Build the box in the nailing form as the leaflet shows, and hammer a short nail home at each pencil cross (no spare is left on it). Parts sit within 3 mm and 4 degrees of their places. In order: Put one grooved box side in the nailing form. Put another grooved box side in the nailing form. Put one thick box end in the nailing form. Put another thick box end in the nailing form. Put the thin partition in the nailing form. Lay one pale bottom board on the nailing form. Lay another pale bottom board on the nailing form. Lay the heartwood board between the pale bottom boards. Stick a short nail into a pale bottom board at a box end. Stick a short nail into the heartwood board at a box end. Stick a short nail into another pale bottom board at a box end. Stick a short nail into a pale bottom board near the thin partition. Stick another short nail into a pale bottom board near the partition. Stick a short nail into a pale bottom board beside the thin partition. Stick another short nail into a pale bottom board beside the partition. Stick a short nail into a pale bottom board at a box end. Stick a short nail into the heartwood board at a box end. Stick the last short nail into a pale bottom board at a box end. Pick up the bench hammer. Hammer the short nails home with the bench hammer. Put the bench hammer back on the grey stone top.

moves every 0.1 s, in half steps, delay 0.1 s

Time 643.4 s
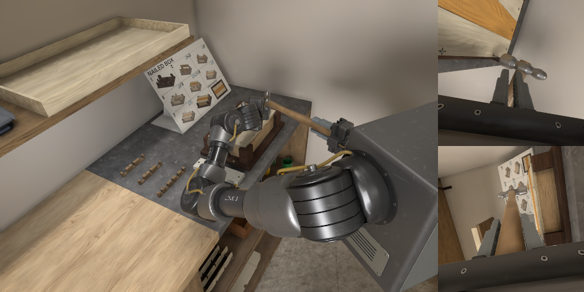C538 R569653471436497577498600502032e668679431 L529655497530544584515410542009e478652389

R498506496502500502500e500500498
R502624494471500475500e517508483
R504594494481500483500e517506485
R504468500517500515500
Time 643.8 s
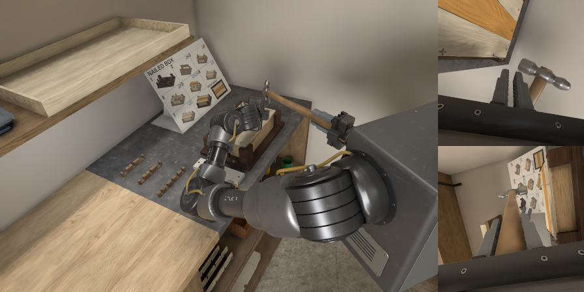C538 R568652471436498577499600502032e667679431 L529655497530544584515410542009e478652389

R500386504535500528500
R498382502535500530500
R498516498496500496500e500502496
R500642494456500466500e511510479
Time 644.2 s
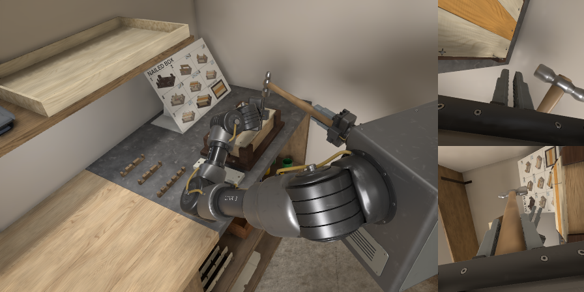C538 R568640471438479576487598516032e667678433 L528655497530544584515410542009e478652389

R502612496469500473500
R502470500513500511500
R502386504535500526500
R500374502539500532500e485488523
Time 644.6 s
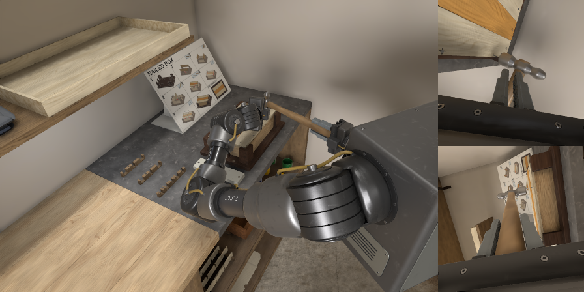C538 R569654471436497577499600503032e668679431 L529655497530544584515410542009e478652389

R500510496500500500500
R500642494456500466500e511510479
R502612494467500473500
R502468500515500511500
